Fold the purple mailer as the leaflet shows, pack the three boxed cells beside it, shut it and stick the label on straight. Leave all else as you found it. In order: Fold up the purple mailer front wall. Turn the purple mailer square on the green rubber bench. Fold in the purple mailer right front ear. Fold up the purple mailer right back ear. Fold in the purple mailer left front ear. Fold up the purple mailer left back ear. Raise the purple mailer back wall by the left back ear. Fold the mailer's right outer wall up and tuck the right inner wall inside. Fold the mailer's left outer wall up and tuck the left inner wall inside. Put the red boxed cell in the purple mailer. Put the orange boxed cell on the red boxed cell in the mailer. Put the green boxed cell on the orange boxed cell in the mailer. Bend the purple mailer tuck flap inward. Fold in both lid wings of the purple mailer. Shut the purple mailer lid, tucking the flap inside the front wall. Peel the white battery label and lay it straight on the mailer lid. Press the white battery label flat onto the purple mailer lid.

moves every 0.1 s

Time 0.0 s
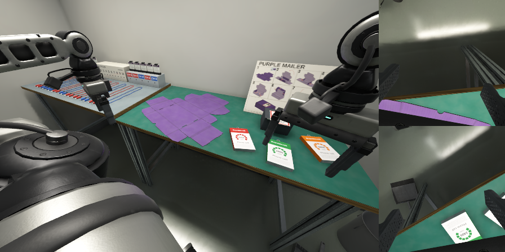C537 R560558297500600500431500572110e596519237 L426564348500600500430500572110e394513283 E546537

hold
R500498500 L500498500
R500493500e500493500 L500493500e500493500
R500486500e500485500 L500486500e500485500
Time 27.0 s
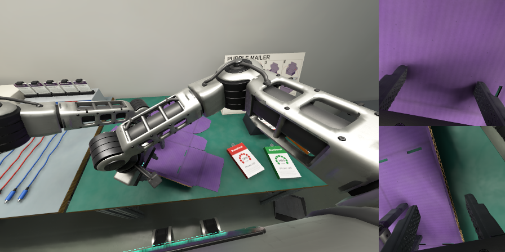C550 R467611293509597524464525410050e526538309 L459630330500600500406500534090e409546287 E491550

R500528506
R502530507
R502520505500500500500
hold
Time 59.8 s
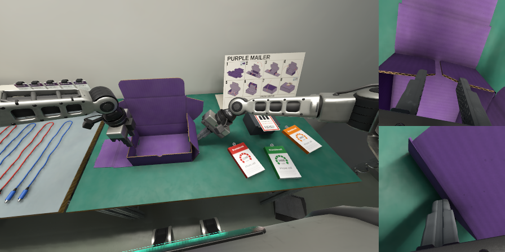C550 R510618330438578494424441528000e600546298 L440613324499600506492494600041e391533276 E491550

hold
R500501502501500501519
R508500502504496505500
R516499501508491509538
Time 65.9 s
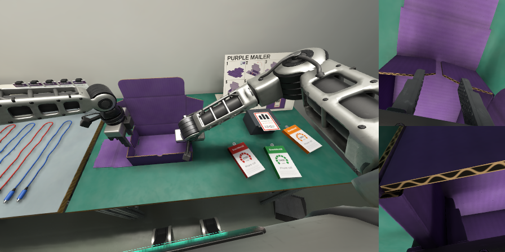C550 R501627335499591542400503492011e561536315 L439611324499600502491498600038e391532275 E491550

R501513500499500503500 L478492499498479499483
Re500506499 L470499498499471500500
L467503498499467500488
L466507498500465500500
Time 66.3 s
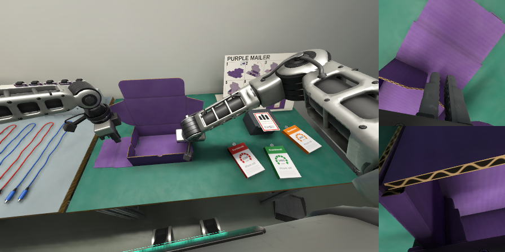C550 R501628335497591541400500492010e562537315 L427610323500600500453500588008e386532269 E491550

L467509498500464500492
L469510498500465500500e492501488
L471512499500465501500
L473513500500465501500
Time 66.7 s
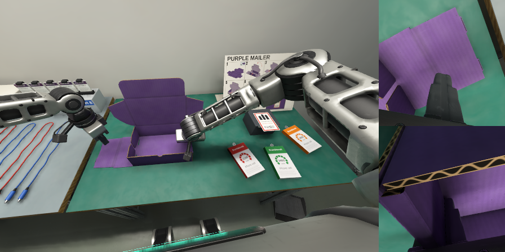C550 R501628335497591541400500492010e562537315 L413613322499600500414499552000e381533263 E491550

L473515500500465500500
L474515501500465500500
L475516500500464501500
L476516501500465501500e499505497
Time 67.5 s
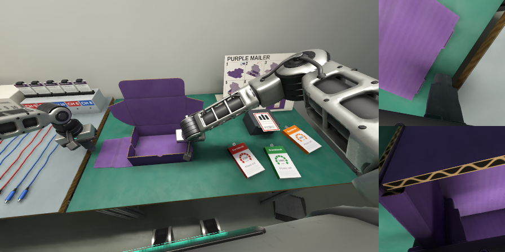C550 R501628335497591541400501492010e562537315 L394627321499600499408499461000e380538260 E491550

L502518502
L505512502
L506505501
L510504501
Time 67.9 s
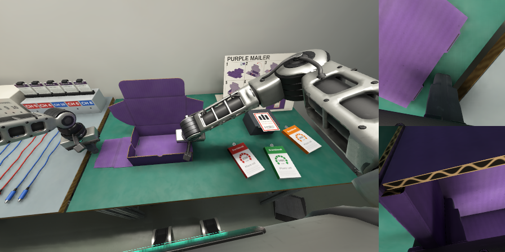C550 R501628335497591541400501492010e562537315 L395631321498600500409498458000e381540261 E491550

L514504502
L512502502
L508500501500501496500
R501512501 L508497501500501490500
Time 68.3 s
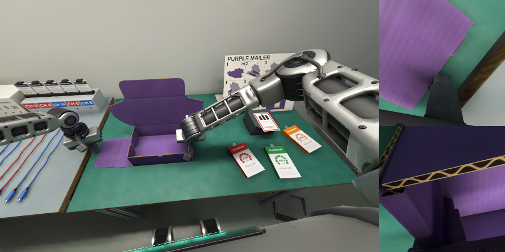C550 R501628335497591541400501492010e562537315 L397631321499600500409499458000e382540261 E491550

L508493501501501485500
L510489502501500481500
L511487502501500480500
L512488502502501482500
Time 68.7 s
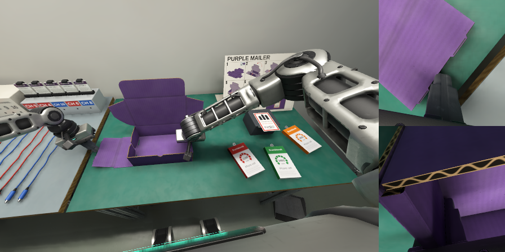C550 R501628335497591541400501492010e562537315 L398627321522598501412520457000e379541257 E491550

L512491502502501485500
L512493502501501485500
L514492502501501485500
L523488501502501482500
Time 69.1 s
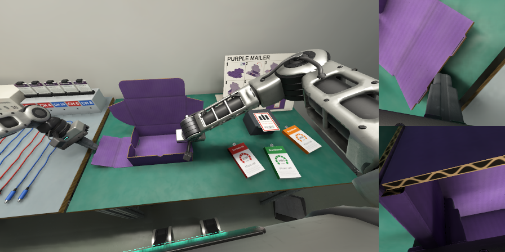C550 R501628335497591541400501492010e562537315 L400623322539592503417536458000e378543254 E491550

L533484500502501480500
L531490500501501485500e500501500
L525499500e501500503
L518511501499500508500
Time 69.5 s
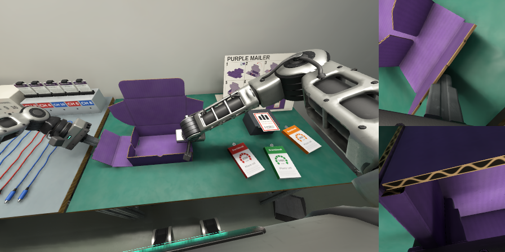C550 R501629335497591541400501492010e562537315 L411618321558581505426555460000e378544253 E491550

L516520500497500519500
L513522500497501525500
L506522501497501527500
L504522502497500528500
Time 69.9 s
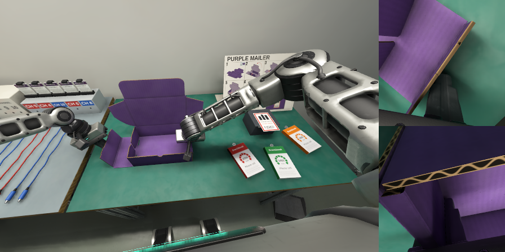C550 R501629335497591541400501492010e562537315 L416626321528596501413526459000e381541259 E491550

L503520503498500527500
L504512505499501518500e514498522
L505504507e509497514
L504496507500500500500
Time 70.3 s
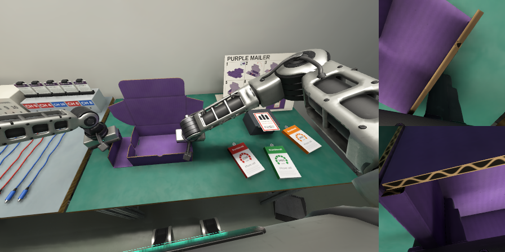C550 R501628335497591541400501492010e562537315 L417631322502600499409501459000e386540268 E491550

L505490506501499497500
L506485505501499494500
L508484505501500490500
L512484505502500485500
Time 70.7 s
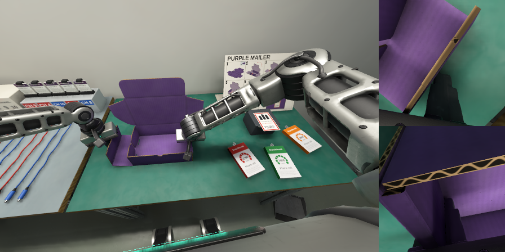C550 R501628335498591541400501492010e562537315 L418625322510600500410509458000e384538266 E491550

L515485505502500482500
L518487505502500480500
L520491505502500480500
L522494505503500480500
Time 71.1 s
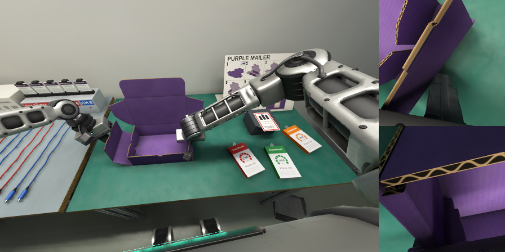C550 R502628335498591541400501492010e562537315 L423619323535594502415533458000e381540260 E491550

L524498505503500480500
L524502505502500480500
L523506505502500482500e504514503
L516510505501500489500
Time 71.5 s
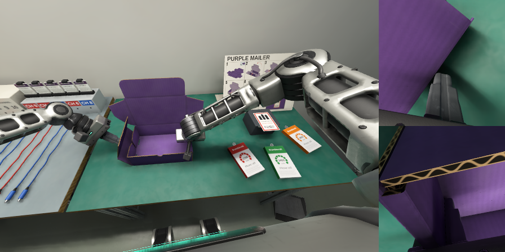C550 R501628335497591541400501492010e562537315 L431617324560580504428557460000e381545258 E491550

hold
hold
R501512501 L499500501
L498500501501500500519
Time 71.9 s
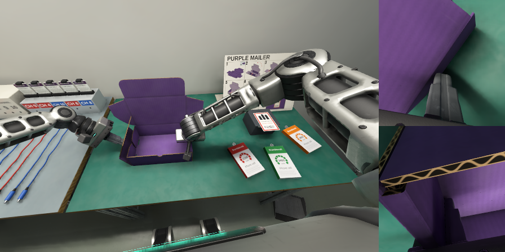C550 R501628335497591541400501492010e562537315 L432618324563578504430559460000e381546258 E491550

L492499500505504497500
R501512501 L485498499510509493532
L480498497511511491500
L480498497511511491519
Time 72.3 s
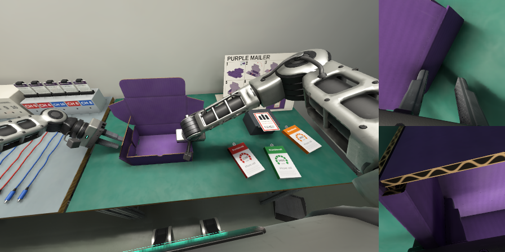C550 R501628335497591541400500492010e562537315 L427617323570572506432569475037e380548255 E491550

L480498497512511491500
L484498497511510492500
L499498499506506495500
L515498502502502498504
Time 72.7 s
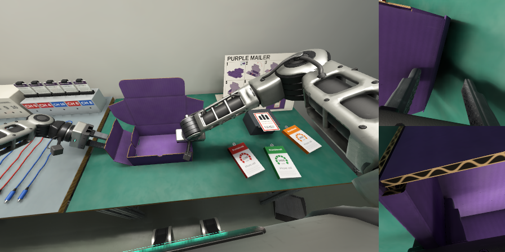C550 R501628335497591541400501492010e562537315 L421615322578562506438578495056e380551253 E491550

L523498503
L524498503
L524497503
L523496503500501500503
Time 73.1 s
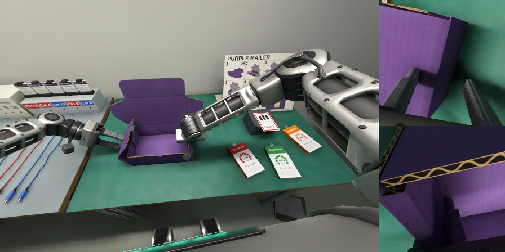C550 R501628335497591541400501492010e562537315 L431614323578562506438578495060e380551254 E491550

L522497503e502496507
L521498503500500501504e501495505
L520499503
L519500502499500502506
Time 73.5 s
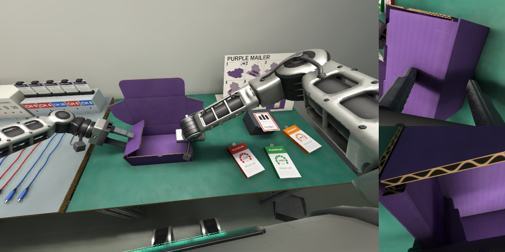C550 R501628335497591541400501492010e562537315 L440612323578563506437578495067e381550256 E491550

L515501502499500508500
L510502502499500515505
L507502502498500519500
L507503503498500520500
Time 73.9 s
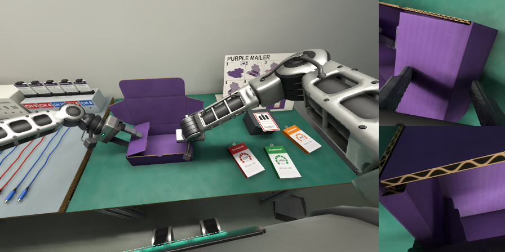C550 R501628335497591541400501492010e562537315 L446612324564576505424565494078e382545260 E491550

L506506503500499519500
L503508503502498519500
L502509504503497519500e508485516
L501511505504497518492
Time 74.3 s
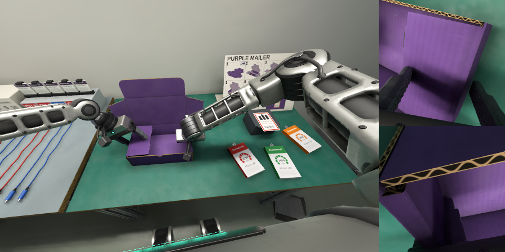C550 R501628335497591541400501492010e562537315 L448615325540591509409541493078e385539267 E491550

L499512506506497518500
L496513507509497517484
L495514507511497515500
L496514509512497514490
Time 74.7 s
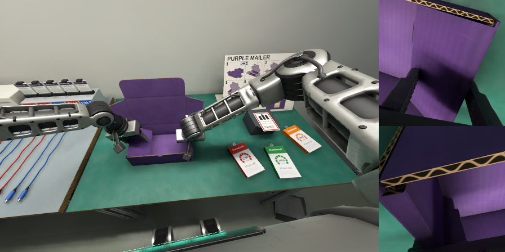C550 R501628335497591541400501492010e562537315 L447619327516596522402518493060e388537272 E491550

L493515509513498514486
L494514509513499512490
L492511507510499508490
L490506505506500505490
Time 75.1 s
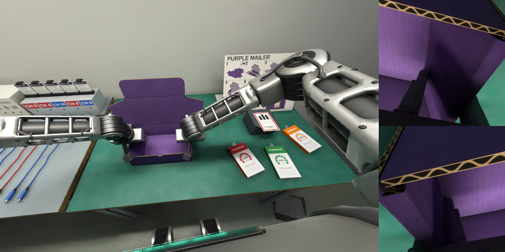C550 R501628335497591541400501492010e562537315 L444624329498592539400501492037e391540274 E491550

L489503503503500506490
L489502501500499509480
L490501501499499508500
L490503501
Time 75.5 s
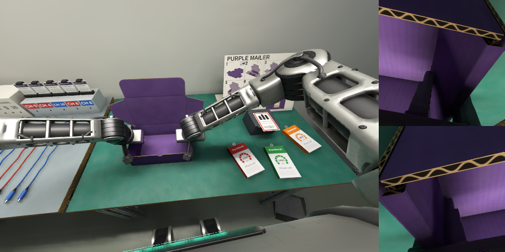C550 R501628335497591541400500492010e562537315 L441623330493590542400495493020e391540274 E491550

L493504501499499505490
L495503501499499504492
L497501501e504496505
L498499501
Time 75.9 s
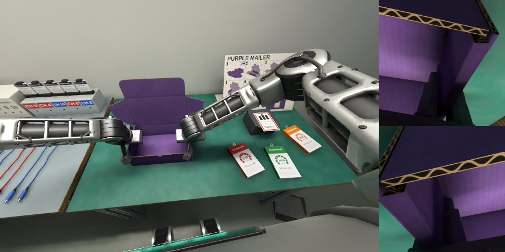C550 R501628335497591541400501492010e562537315 L440623330491590542400494492011e391539274 E491550

L498499501
hold
L497504501
L497509501
